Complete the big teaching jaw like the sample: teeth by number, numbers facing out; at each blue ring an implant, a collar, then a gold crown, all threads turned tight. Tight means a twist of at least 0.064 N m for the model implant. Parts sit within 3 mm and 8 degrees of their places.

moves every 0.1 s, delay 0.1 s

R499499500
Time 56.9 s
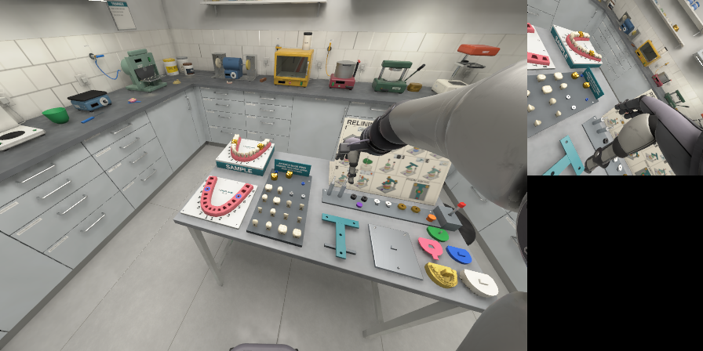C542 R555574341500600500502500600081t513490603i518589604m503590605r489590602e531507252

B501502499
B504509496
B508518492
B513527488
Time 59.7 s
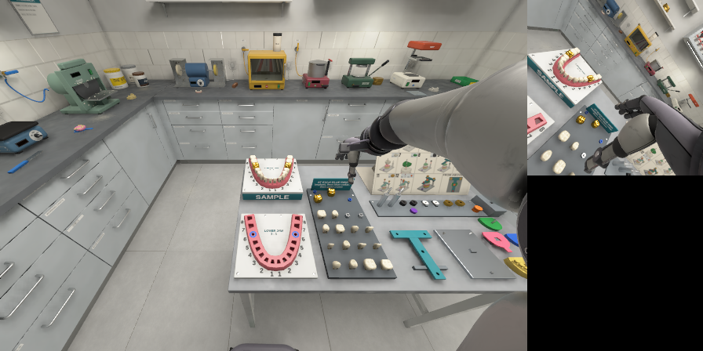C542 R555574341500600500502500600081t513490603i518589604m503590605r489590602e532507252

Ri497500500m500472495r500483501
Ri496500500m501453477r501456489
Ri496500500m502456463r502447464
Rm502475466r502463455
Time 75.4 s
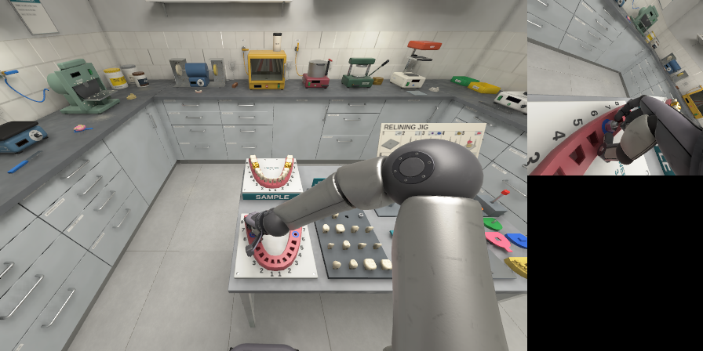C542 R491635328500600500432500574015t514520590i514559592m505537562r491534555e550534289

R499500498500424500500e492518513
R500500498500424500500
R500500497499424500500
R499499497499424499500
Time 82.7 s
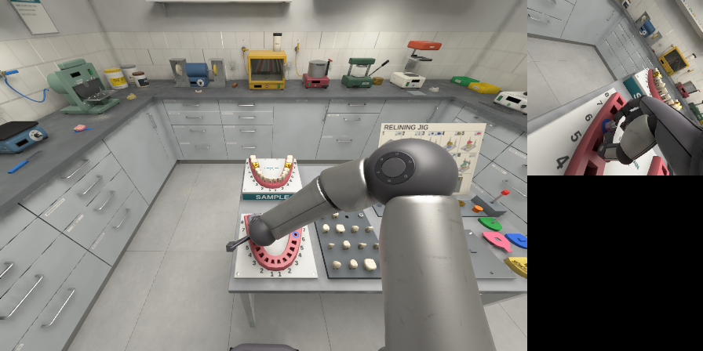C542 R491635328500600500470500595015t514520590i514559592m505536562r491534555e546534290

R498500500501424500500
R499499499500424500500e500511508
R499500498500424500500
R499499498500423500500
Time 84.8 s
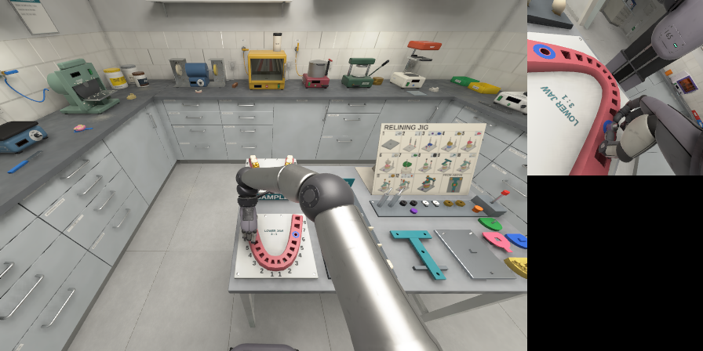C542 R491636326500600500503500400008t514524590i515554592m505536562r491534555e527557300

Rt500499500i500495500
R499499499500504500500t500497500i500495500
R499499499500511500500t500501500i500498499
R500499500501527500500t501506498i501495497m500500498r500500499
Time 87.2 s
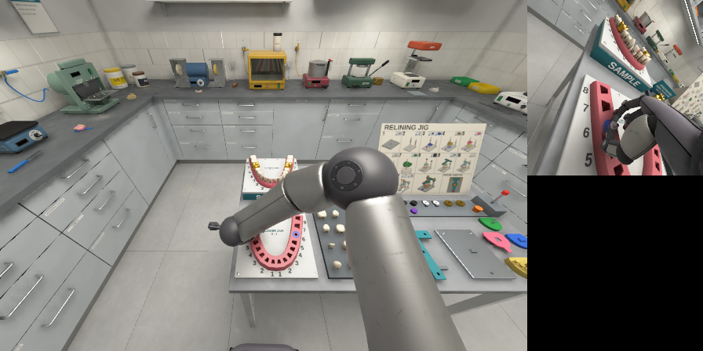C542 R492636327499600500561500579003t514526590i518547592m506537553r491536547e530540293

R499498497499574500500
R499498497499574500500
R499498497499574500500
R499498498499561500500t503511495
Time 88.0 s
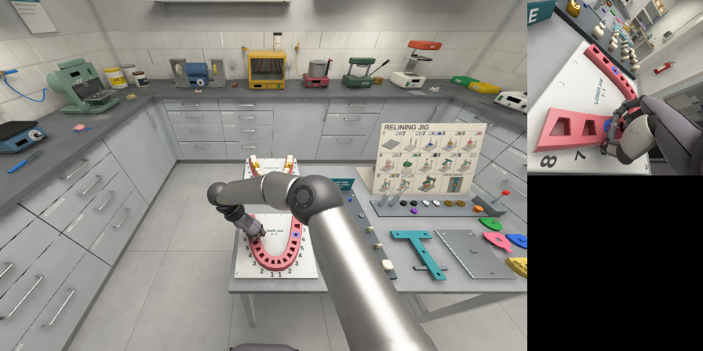C542 R491636326500600500589500454003t514526590i518547592m506537553r491536547e522557298

R500498499t502508496i499494496
Rt501509496
Rt501510495i502492495
Rt501508496i502494496
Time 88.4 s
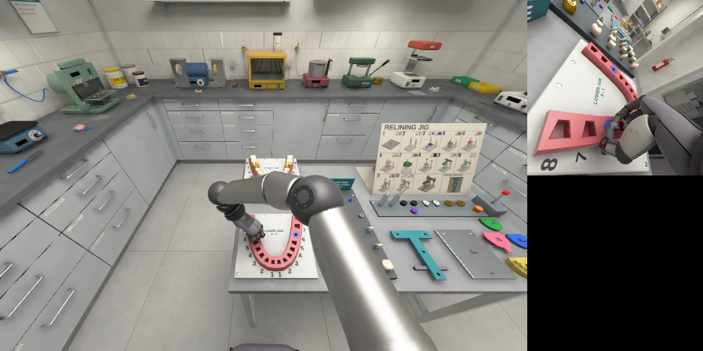C542 R491636326500600500588500452004t516526590i515547592m506537553r491536547e522557298

R500497499t500503499i500498499
R500496499t500499500i499501500
Rt500498500i499502500
Rt500496500i499503499
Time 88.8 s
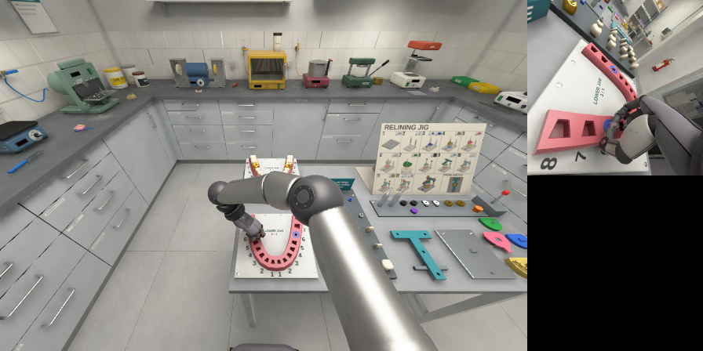C542 R491636326500600500588500452005t516525591i516548592m506537553r491536547e522557298

R500497499t499495500i499504499
R500499499500496500500t498493500i498509500m500499504r500499504
R501499500500477500500t498497500i499508500m500500505r500498505
R501500500500454500500t499500500m500500506r500498506
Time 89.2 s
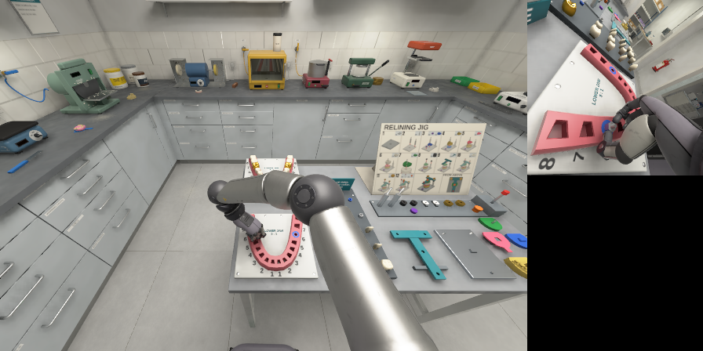C542 R491635326500600500588500453013t516520591i515554592m506537554r491536548e522557299

R501499500501438500500t499502500m500500505r500499505
R501499499501430500500m500500504
R501499500500428500500m500500503r500500502e514467490
R501499500500427499500
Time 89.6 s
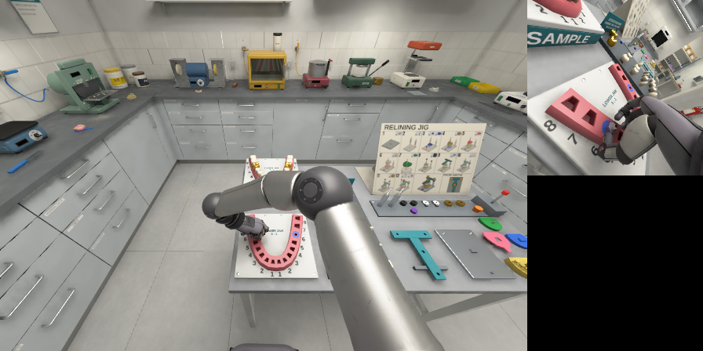C542 R492635326499600500599501511016t514520591i514559592m506537560r491534554e524550297

R501499500500427499500
R500499500500427499500
R500499500500427500500
R499499500500427500500
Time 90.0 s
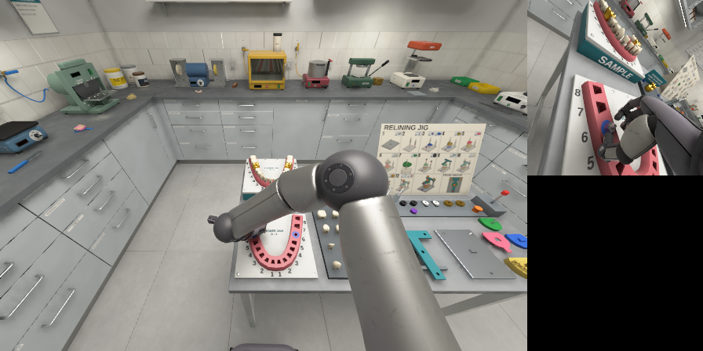C542 R492636327500600500558500581015t514520591i514559592m506537562r491534555e531540293

R499499499500427500500
R498499499500427500500
R498499499500426500500
R498500499500426500500
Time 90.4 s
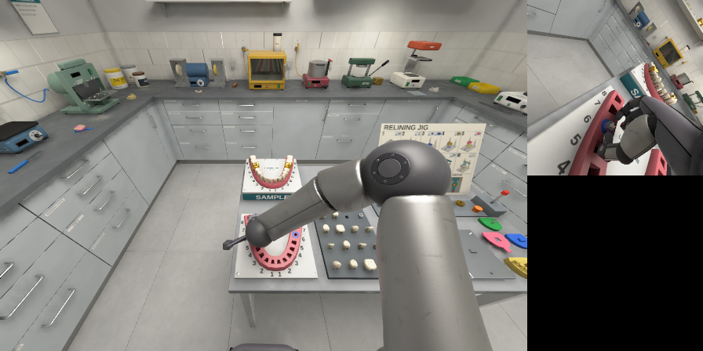C542 R492636328500600500479500598015t514520591i514559592m506537562r491534555e545535291

R498499500500427500500
R498499499500427500500
R499499499500427500500e494511508
R500500498500426500500
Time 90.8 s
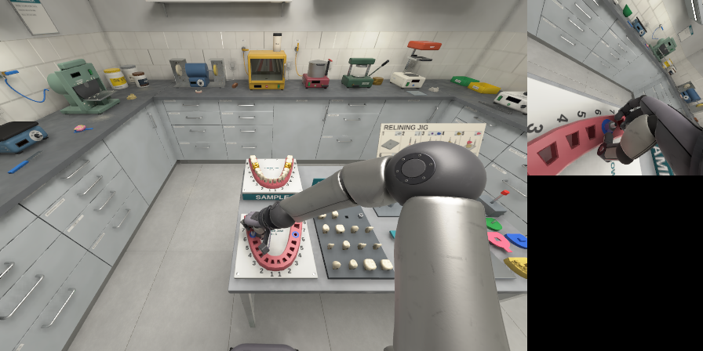C542 R491635328500600500413500550015t514520591i514559592m506537562r491534555e551535290

R499500497500427500500
R499500497499431500500
R500500497499450499500
Re486511507
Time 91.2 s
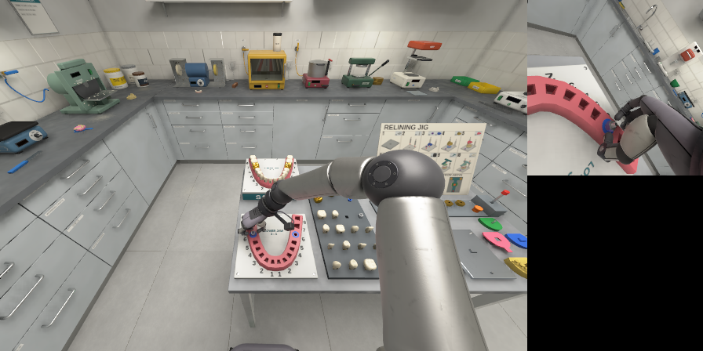C542 R490635328500600501405500469015t514520591i514559592m506537562r491534555e546542295

hold
hold
hold
R499499499
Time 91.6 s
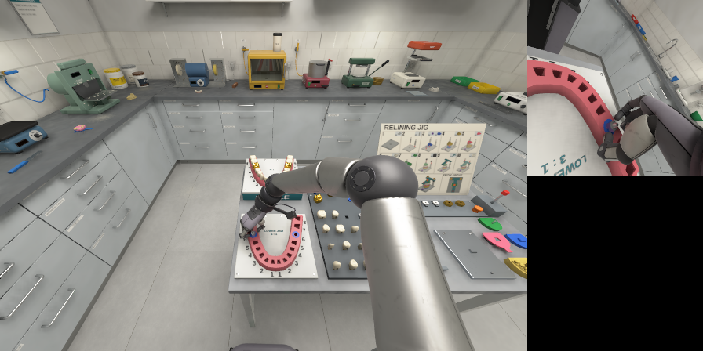C542 R491636327500600500415500448015t514520591i514559592m506537562r491534555e543545296

R499500499t501505500i501495500
R499501499
R499502499i500495500
Rt500502500i500495500
Ri501495500
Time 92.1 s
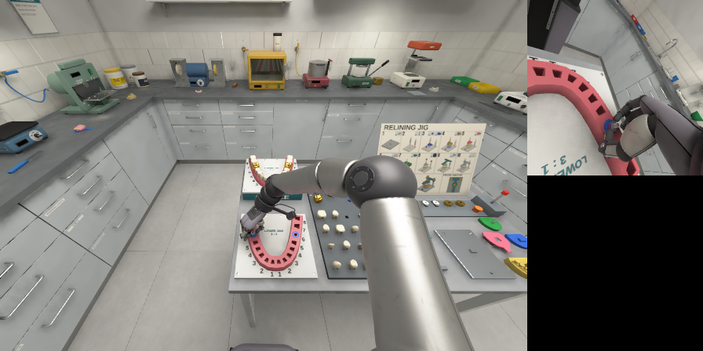C542 R491636327500600500415500448009t515524591i515555592m506537562r491534555e543545297

Rt500501500i501495500
R500499499500504500500t500502500i500499500
R500499500500511500500t500503500
R501499500500526500500t500504500
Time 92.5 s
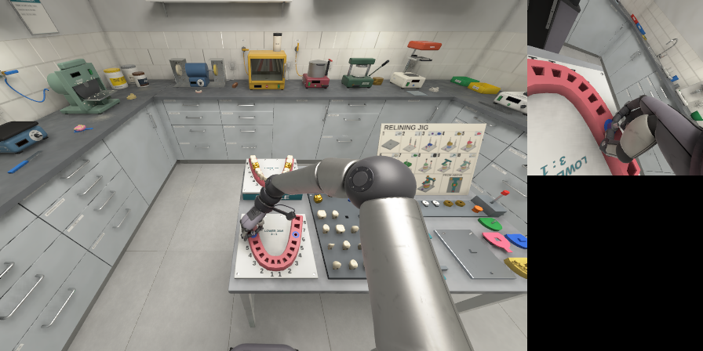C542 R491636327500600500414500449005t515526591i515551592m506537562r491534555e543545297

R501499500500544500500t500503498i501494497
R501499500500559500500t501511493i503485492m500500498r500500498
R501499500500567500500t503519487i505479485m500500497
R502499500500570500500t503521486i505478483r500500497
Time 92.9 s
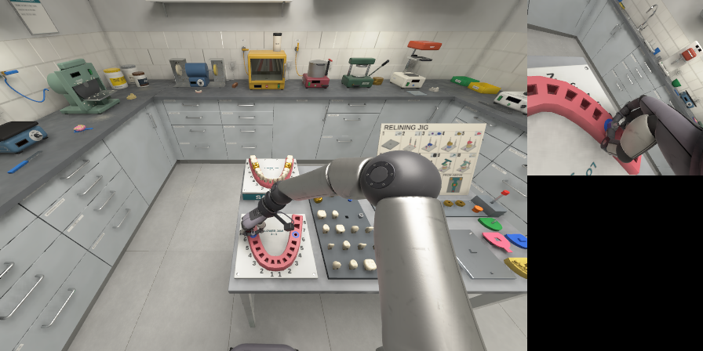C542 R490636327500600500401500488004t514527590i515550592m506537562r491534555e548541294

R503499499500571500500t502522485i505478483m500500497
R503499498500571500500r500500498e506496496
R503499498500571500500m500500497r500500498
R502499498500570499500r500500498
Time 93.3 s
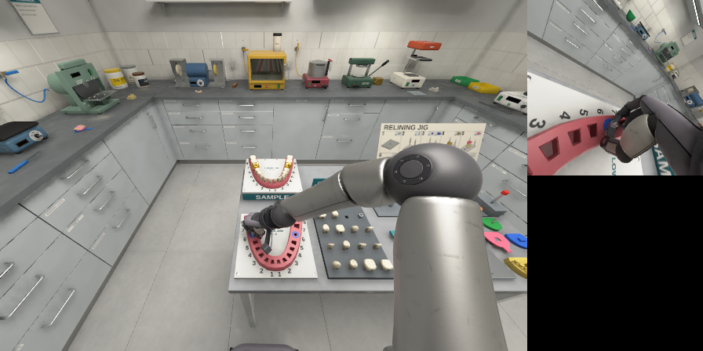C542 R491636328500600500422500563003t516528590i515550592m506537558r491534552e552536290

R502499498500570499500e469503507
R502499498500570499500i505477482m500500498r500501498
R501499497500571500500
R501499497500571500500
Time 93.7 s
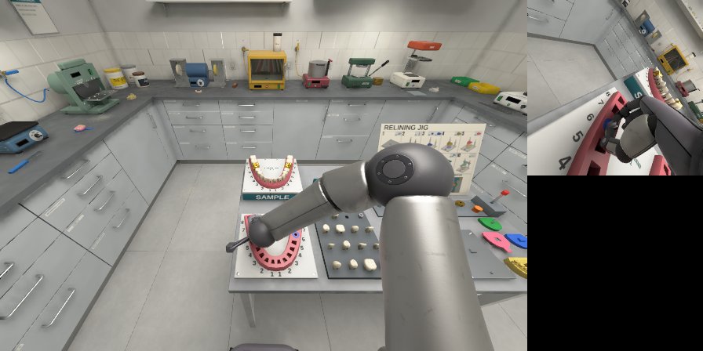C542 R492636327500600500492500600003t516528591i515550592m506537556r491534550e544537292

R501499497500571500500t501522484m500501498r500501498
R500499497500570499500
R500499497500570500500
R500499497500571500500
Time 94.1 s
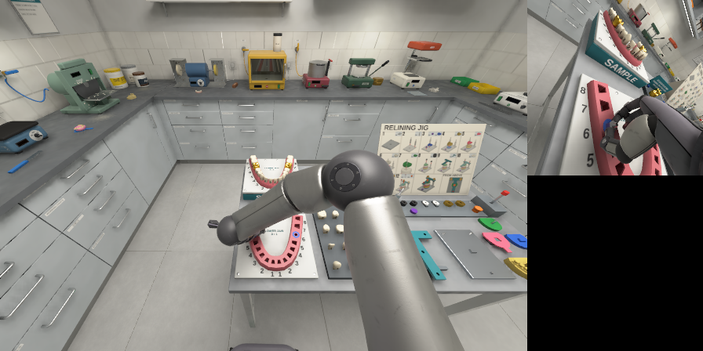C542 R492636327500600500566500575004t516527591i516549592m506538553r491535547e531542295

R499499497499571500500
R499499497499571500500
R499499497499571500500
R499499497500559500500
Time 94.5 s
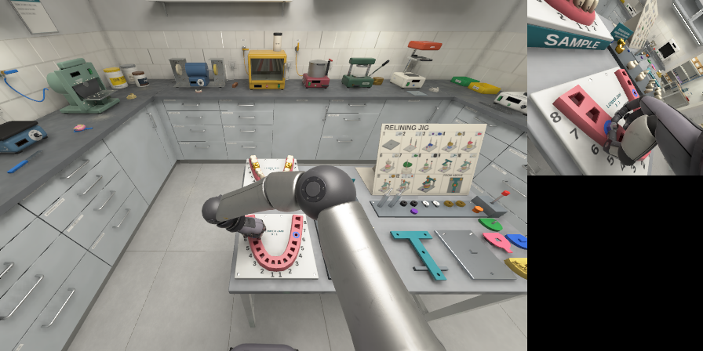C542 R492636326500600500600500504004t510527591i516549593m506538553r491535547e524552297

R499499498500537500500t509524483r500501500
hold
R500499499500506500500
hold
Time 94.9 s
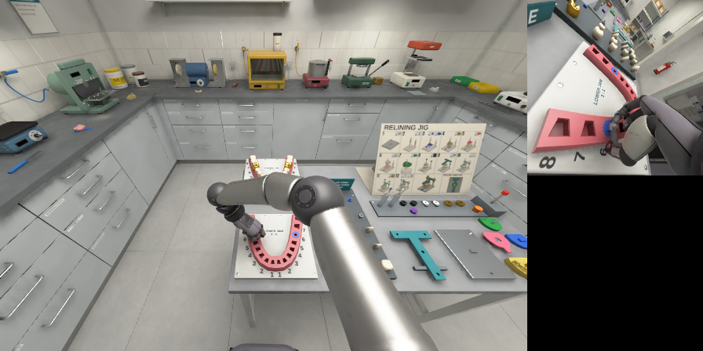C542 R491636326500600500589500454003t508527591i516548592m506538553r491536547e523558299

hold
Rt510519488i503484488
R499498499t504507497i501494497
Rt500499500i500501500
Rt500498500i500502500
Rt500496500i499504500
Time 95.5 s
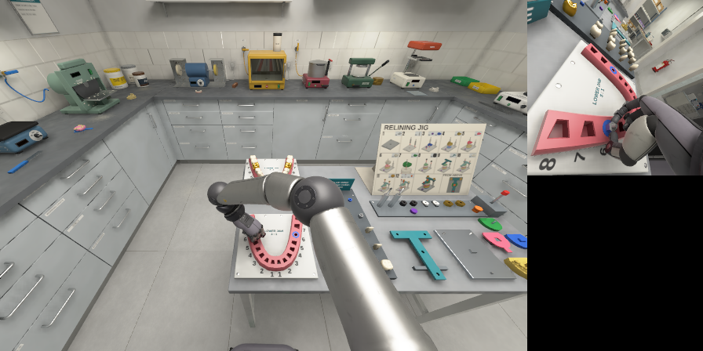C542 R491636326500600500588500453004t507527591i516548592m506538553r491536547e523558299

R500497500t500495500i499504500
R500488499t503491499i499511499m500499504r500499504
R502478499500497500500t505494500i499509499m500500505
R510472501500482500500t505497500m500500505r500499504
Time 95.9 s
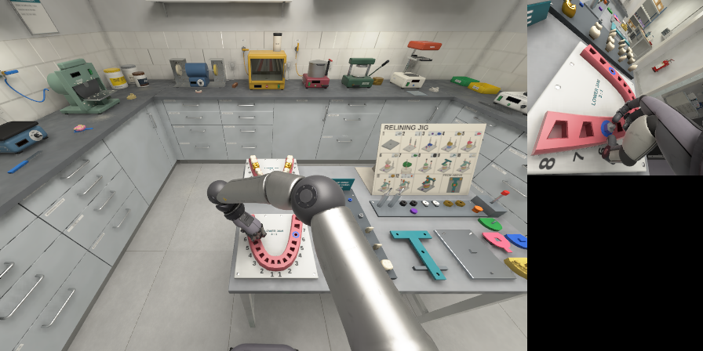C542 R491634326500600500588500453015t509519590i515556592m506537555r491536549e523558299

R520473503500464500500t504501500i499502500m500500505r500499504
R535480507500447500500m500499504r500499504
R549489510500438500500m500499503
R558495512500433500500m500500502r500499502
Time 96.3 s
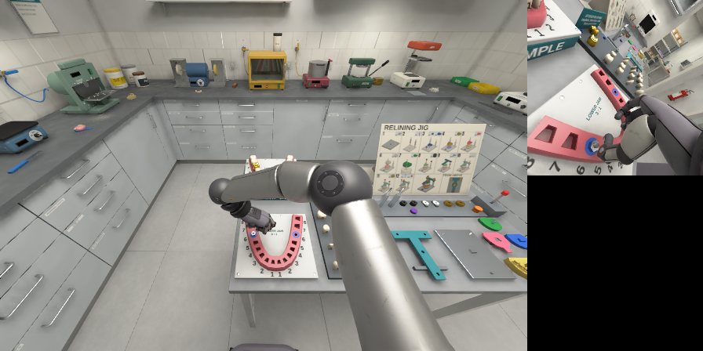C542 R499627328500600500600500492017t513519590i514560592m506537561r491534554e529548297

R561498512500431500500e570467478
R561499511500430499500
R561499510500430499500
R560499509500430499500
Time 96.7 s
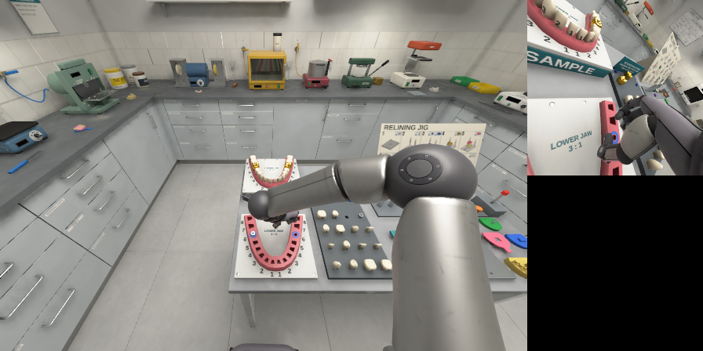C542 R519626333499600500576500565017t514519590i514560592m506537562r491534555e551537291

R559499509500431499500
R555500508500435500500
R550501507500440500500
R543501506500449500500e524495468
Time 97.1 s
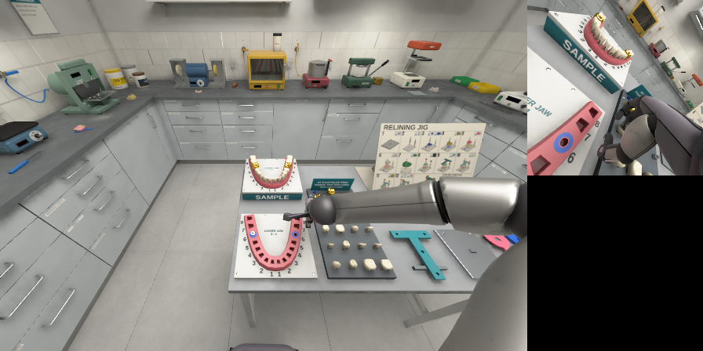C542 R539626336500600499510501599017t514519590i514560592m506537562r491534555e579536275

R536499509503461500500e491479487
R530497511504472500500e453463507
R528496510503478500500e443465516
R526495507501481499500e453479517
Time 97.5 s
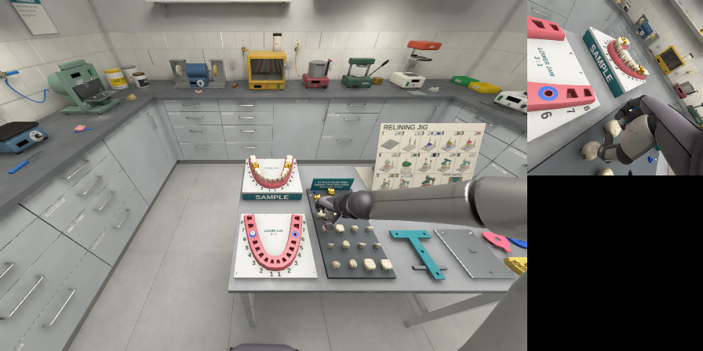C541 R551627339500600500466500594017t514519590i514560592m506537562r491534555e580531269

R533497505499484500500
R547499507498489500500
R560499511
R567500513
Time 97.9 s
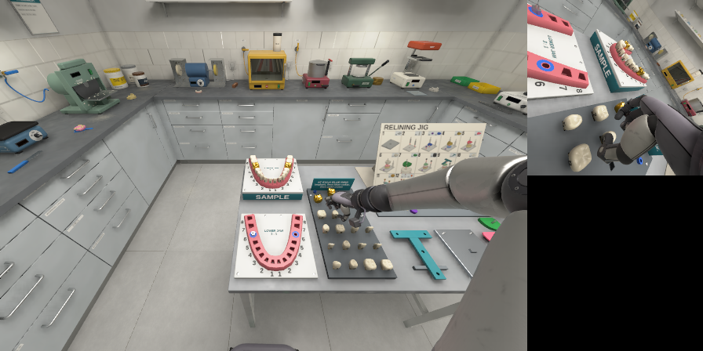C542 R564626342500600500451500587017t514519590i514560592m506537562r491534555e569526274

R568503513e515524513
R565509512e518530514
R552517510e518532514
R532525506e517529511
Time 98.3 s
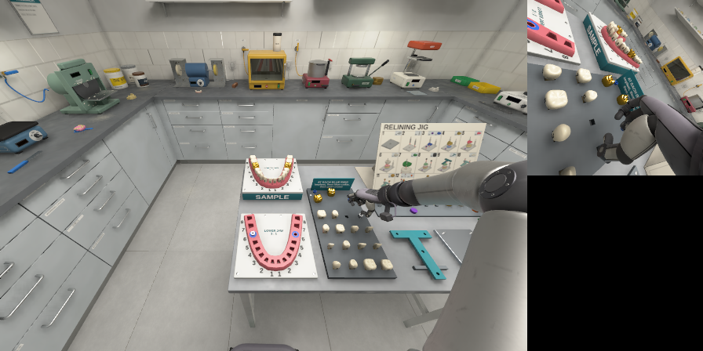C542 R586627346500600499450500587017t514519590i514560592m506537562r491534555e573533278

R514529502e513524508
R504528500e510520506
R500522499
R499514499
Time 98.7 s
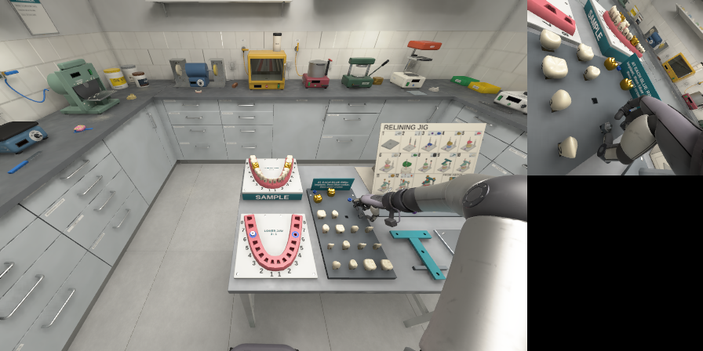C542 R592637347500600499450501587017t514519590i514560592m506537562r491534555e577542282

R499506500
hold
hold
hold
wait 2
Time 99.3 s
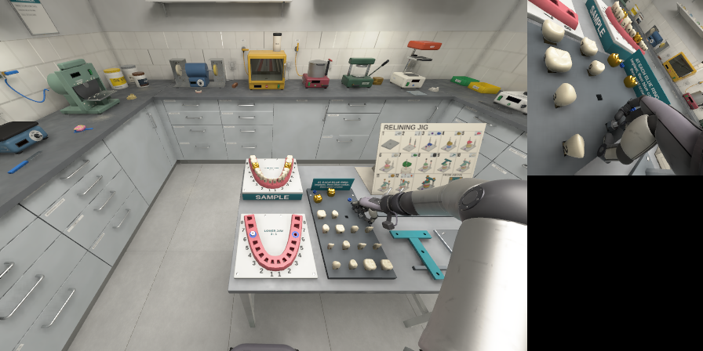C542 R592639347500600500450500587017t514519590i514560592m506537562r491534555e578545282

hold
hold
R498498499
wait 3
R499499500t501503500i500497500
Rt501505500i500495500
hold
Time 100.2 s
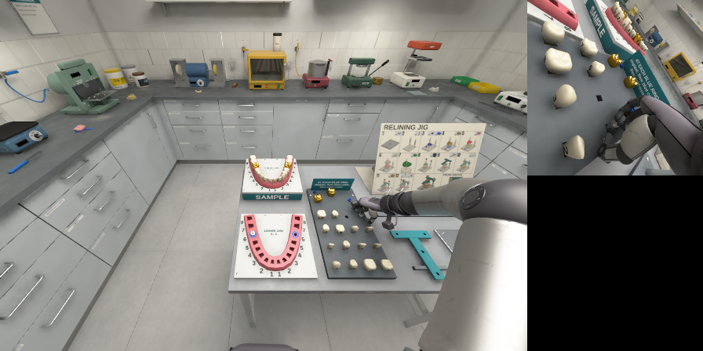C542 R591639347500600500450500587016t514519590i514560592m506537562r491534555e578544282

Ri500495500
Ri501495500
Rt500501500i501495500
Rt500502500i501495500
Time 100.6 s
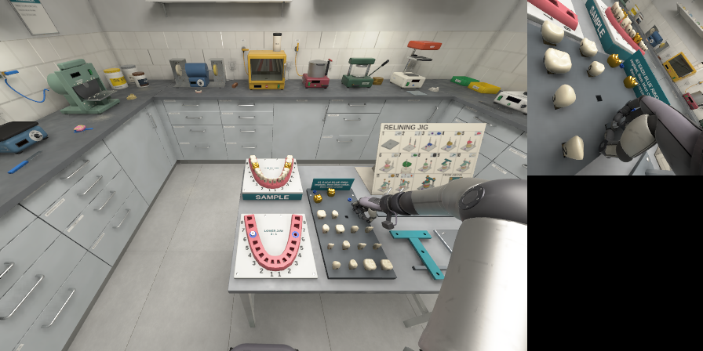C542 R591639347500600500450500587008t515524590i515553592m506537562r491534555e578544282

Rt500503500i500495500
Rt500503500i500495500
Rt500500499i500499499
Rt500503498i501497497m500500498r500500499
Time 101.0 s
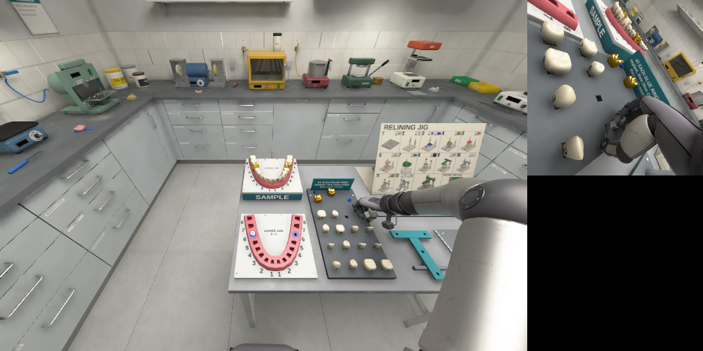C542 R591639347500600500450500587005t515526591i515549593m506537562r491534555e578544282

Rt500506497i501494496m500500497r500500497
Rt501507497
R499497499t501507497i501493497m500500497
R499494499m500500497r500500498
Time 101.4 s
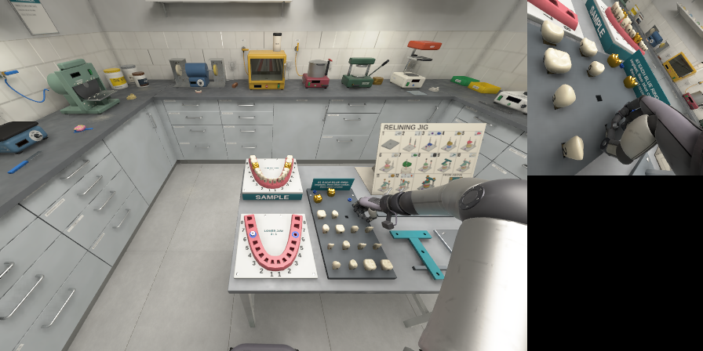C542 R591639347500600500450500587004t515526590i515549591m506537559r491534553e578544282

R499485499r500500498
R499475499500497500500i502492496m500500497r500500498
R495466498501482500500r500500498
R489461496501464500500
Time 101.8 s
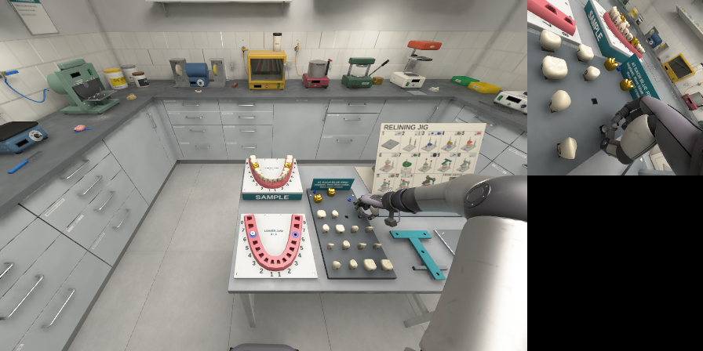C542 R591634347500600500448500586004t515526590i516548592m506537556r491534551e577542282

R474468491500448499500m500500498r500501498e491500507
R458479485499438499500e486503512
R444490481499434500500e480504516
R437495479500432500500e476503517
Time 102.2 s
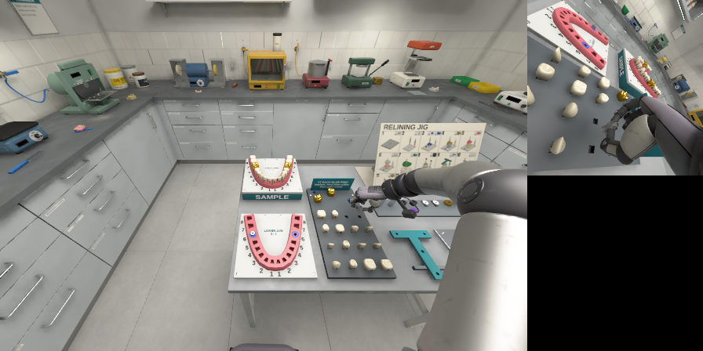C542 R582625345501600500410501543004t515526590i517548592m506537554r491534548e575540283

R434498478500431501500m500501499r500501499e470502519
R433499477499431501500e464501519
R433499477499431500500e458498518
R433499477499431500500e452496515
